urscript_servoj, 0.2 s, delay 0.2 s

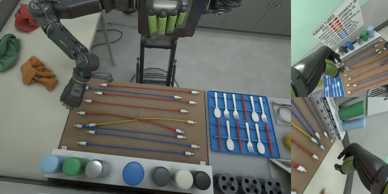R joints 87 69 -92 118 40 -87 42, 472 -407 153, -6 -56 -82, 100 -5 -4, 9, tips 15 29 125, 15 64 125, 6 44 74, -10 40 66, -22 39 60. L joints 142 0 -88 66 103 -98 67, 418 -78 525, 0 0 -100, -100 0 0, 9, tips 15 -30 124, 15 -64 125, 6 -44 75, -10 -40 66, -21 -39 60. Torso joints 457. Base. Camera 715 -95 810, -40 1 -92, -5 100 3
servoj([1.5251, 1.2127, -1.6110, 2.0635, 0.6933, -1.5257, 0.7338]) # right
rq_move(230) # right
set_thumb([0.015, 0.029, 0.125]) # right
set_index([0.015, 0.064, 0.125]) # right
set_middle([0.006, 0.044, 0.074]) # right
set_ring([-0.010, 0.040, 0.066]) # right
set_little([-0.022, 0.039, 0.060]) # right
servoj([2.4779, -0.0021, -1.5291, 1.1482, 1.7940, -1.7133, 1.1727]) # left
rq_move(231) # left
set_thumb([0.015, -0.030, 0.124]) # left
set_index([0.015, -0.064, 0.125]) # left
set_middle([0.006, -0.044, 0.075]) # left
set_ring([-0.010, -0.040, 0.066]) # left
set_little([-0.021, -0.039, 0.060]) # left
set_torso([0.457])
set_base([0.000, 0.000, 0.0000])

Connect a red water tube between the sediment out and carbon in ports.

servoj([1.5948, 1.1659, -1.7399, 2.0893, 0.6091, -1.5243, 0.7589]) # right
rq_move(231) # right
set_thumb([0.015, 0.030, 0.124]) # right
set_index([0.015, 0.065, 0.125]) # right
set_little([-0.021, 0.039, 0.060]) # right
servoj([2.4764, -0.0006, -1.5296, 1.1547, 1.7935, -1.7112, 1.1768]) # left
rq_move(230) # left
set_thumb([0.015, -0.029, 0.124]) # left
set_middle([0.006, -0.044, 0.074]) # left
set_torso([0.459])
